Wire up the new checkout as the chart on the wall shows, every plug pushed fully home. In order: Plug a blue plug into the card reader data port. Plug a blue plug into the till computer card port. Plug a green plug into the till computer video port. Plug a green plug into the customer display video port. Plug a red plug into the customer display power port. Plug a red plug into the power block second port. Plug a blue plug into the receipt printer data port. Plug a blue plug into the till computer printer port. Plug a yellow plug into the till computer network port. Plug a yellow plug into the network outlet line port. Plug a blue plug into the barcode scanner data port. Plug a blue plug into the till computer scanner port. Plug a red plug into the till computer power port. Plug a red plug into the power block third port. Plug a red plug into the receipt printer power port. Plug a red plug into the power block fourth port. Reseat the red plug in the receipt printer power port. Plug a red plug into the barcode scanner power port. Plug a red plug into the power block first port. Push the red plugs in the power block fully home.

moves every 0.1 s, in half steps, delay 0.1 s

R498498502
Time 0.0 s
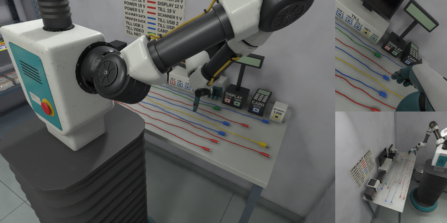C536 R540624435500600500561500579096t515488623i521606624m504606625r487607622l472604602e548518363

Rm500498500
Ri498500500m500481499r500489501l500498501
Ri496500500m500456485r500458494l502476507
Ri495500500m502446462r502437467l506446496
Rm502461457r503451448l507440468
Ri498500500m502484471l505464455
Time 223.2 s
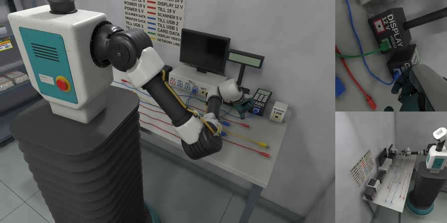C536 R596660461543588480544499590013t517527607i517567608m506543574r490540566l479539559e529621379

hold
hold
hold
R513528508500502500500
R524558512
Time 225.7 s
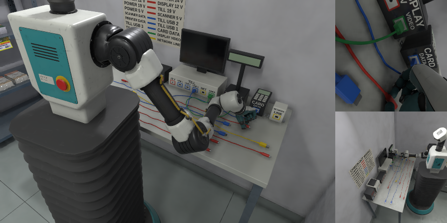C536 R602676462540588475552500586001t518534606i519557607m507544568r490540560l479540554e523628389

R498462502m500500497r500501498l500501498
R495450503500490500500
R491456505500476500500
R487472502500464500500m500501498r499501499l500501499
R487480504500460500500
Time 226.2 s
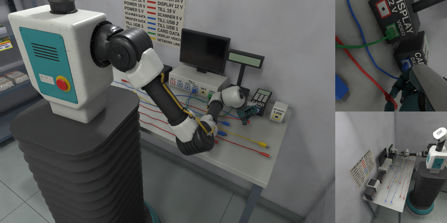C536 R601669462542588479545500589001t518534606i519557607m507544564r491541557l479540552e527624384

R487484504500458500500t499505497i501494497m500501499r499501499
R487486506500460500500i501495497r500502499
R487488506502460500500t500506497i502493496
R489488506502460500500t500504498i501494497l500501500
R489488504500458500500t500505497
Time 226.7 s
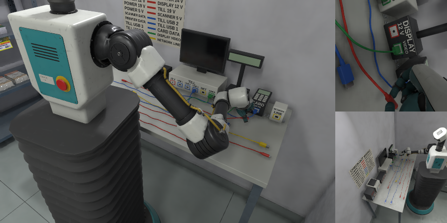C536 R598666464547588497507500600001t518534606i519557608m507545563r490543556l478541551e535612373

R489490504500458502500t500506497i501493496
R489494504500458502500t500505497i501494496
R489496504500460502500t500506497i501492496
R489498504500460500500t501508496i502491495
R489500504500460500500t501509495i502490494
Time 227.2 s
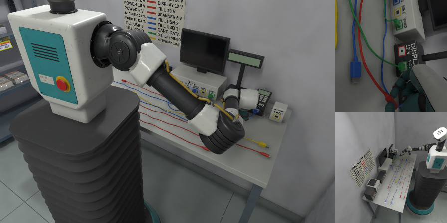C536 R596664465546588512475500597001t518534606i518557608m507545563r490543556l478542551e541604371

R489502504500458500500t501511494i502489493
R489502504500458502500t501512494i502488492
R491504505500458502500
R491506506500458500500t501514493i503486492
R489508506500458500500t500509495i500490494
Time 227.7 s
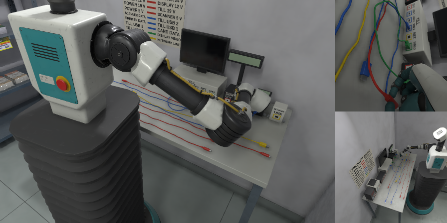C536 R594666467539588527442500582001t518535606i521556608m507545563r490543556l478542551e544601374

R489510504500460500500t500505498i500493497
R491510505500460500500i501493496
R491508505498458500500
R491508505498458500500
R491508505498460500500
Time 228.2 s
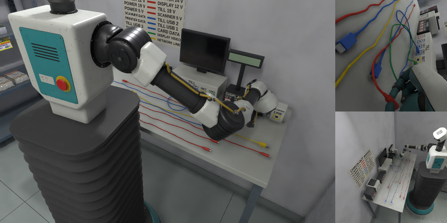C536 R592669469527588539417500556001t517534606i519556608m507545563r490543556l478542551e544607386

R491512505500468502500
R495516503t501507497i502492495
R496522499t501506498i502493496
R496522497498500498500
R496516499
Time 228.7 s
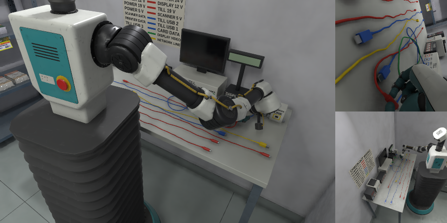C536 R590674470517588544407499536001t518534607i520556608m507545563r490543556l478542551e543610399

R498506500t500506497i500493496
hold
hold
hold
hold
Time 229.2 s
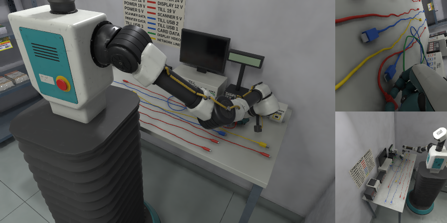C536 R590676470517588544407500536001t518534607i519556608m507545563r490543556l478542551e543611400

Rt500503499i501496498
Rt500499500i500499500
Rt500498500i500502500
Rt500496500i499505500
Rt500493499i499511500m500499503r500499502l500499501
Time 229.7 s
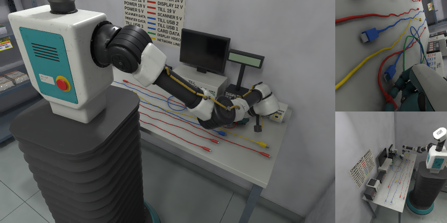C536 R590676470517588544407500536004t518532607i519557608m507545563r490543556l478542551e542611400

Rt500493500i499512500m500499507r500497503l501498504
Rt500497500i499510500m500498507r500499505l500499503
Rt500501500m500500506r500499503l501498505
Rm500500504r500500502l500500503
R496494499m500500503r500500502l500500503
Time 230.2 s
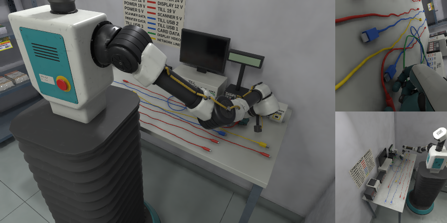C536 R590676470517588544407500536015t518526606i517571607m507543571r490541561l478540556e542611400

R496488499i500499500r500500502l500500502
R496482497i500497500m500500501r500500502
R497476495i500496500r500500502
R497474493r500500502l501500501
R496476497495506507500r500500502
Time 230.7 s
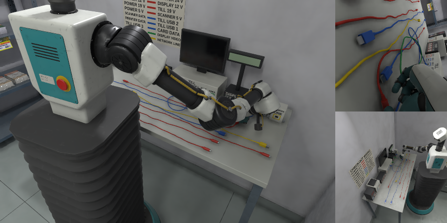C536 R590673469517588544407500536013t518527606i517568608m507543574r490541564l478540558e543610398

R498484502484516522500l500499501
R499490504474526532500r500499501
R499492506471536536500
R497492504469544535500
R498492502469552535500
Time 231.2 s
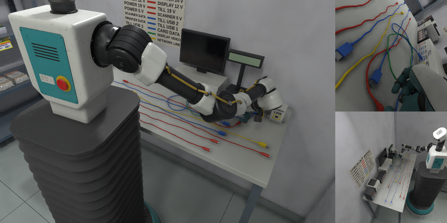C536 R590671469501597523421487559012t517527606i517567608m507543574r490540566l478539560e544608407

R498490500466562533500
R498490500462572530500
R496490497463576524500
R494490497464580518500
R492490497465580512500
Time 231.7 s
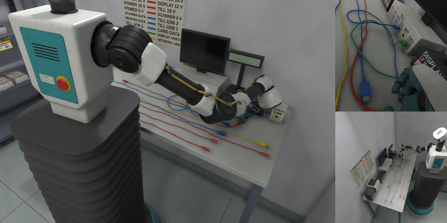C536 R589670468482598497473498596013t517527606i517567608m507543574r490540566l478539560e543609401

R492490499468582507500
R492490499471582501500
R491490496474582497500
R491488494479582492500
R491488494484582489500
